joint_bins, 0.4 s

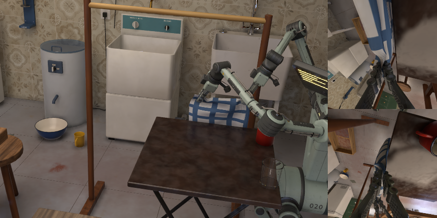R joints 152 14 -113 106 -57 71 -102, 466 31 913, 42 -1 -91, 0 100 -1, 4. L joints 105 31 -78 79 100 -77 56, 674 38 900, 35 -44 -83, 0 88 -47, 5. Torso joints 134. Camera 584 1843 1664, 13 -90 -42, -98 -17 6

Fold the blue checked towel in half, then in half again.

117 91 138 91 137 132 133 12 134 144 123 126 129 108 107 15 128
